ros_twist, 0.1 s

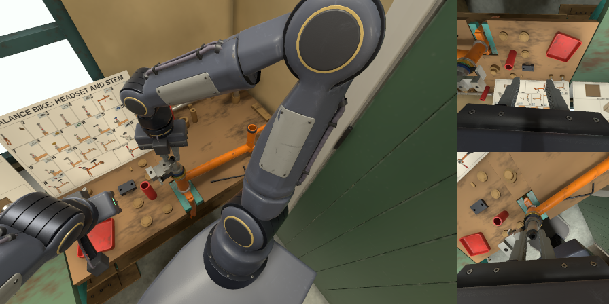R 331 -207 1013, 0 0 -100, -72 -70 0, 20. L 338 -3 1023, 40 -16 -90, 37 93 0, 45. Base. Camera 15 -56 1512, 34 -43 -83, -78 -62 0

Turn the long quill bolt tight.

right_twist: {linear: {x: 0.000, y: 0.000, z: 0.000}, angular: {x: 0.00, y: 0.01, z: 1.92}}
right_gripper: {position: 0.020}
left_twist: {linear: {x: 0.000, y: 0.000, z: 0.000}, angular: {x: 0.00, y: 0.00, z: 0.00}}
left_gripper: {position: 0.045}
cmd_vel: {linear: {x: 0.000, y: 0.000}, angular: {z: 0.00}}
